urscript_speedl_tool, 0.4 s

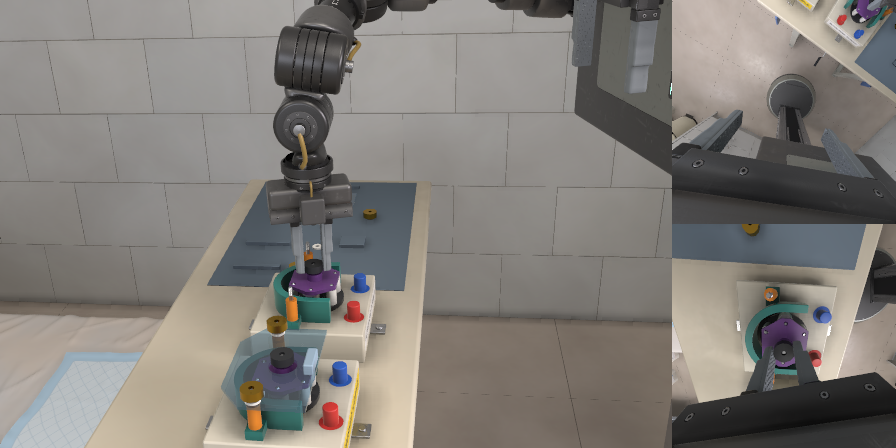R -55 516 995, 0 100 0, 99 0 15, 26. L 283 221 853, 0 100 0, -18 0 98, 110. Base. Camera 623, -2 42 91, 100 4 0

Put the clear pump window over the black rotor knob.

speedl(in_tool([0.006, 0.000, -0.008, 0.00, 0.00, -0.03]), a=5) # right
rq_move(162) # right
speedl(in_tool([0.000, 0.000, 0.000, 0.00, 0.00, 0.00]), a=5) # left
rq_move(0) # left
set_base([0.000, 0.000, 0.000])
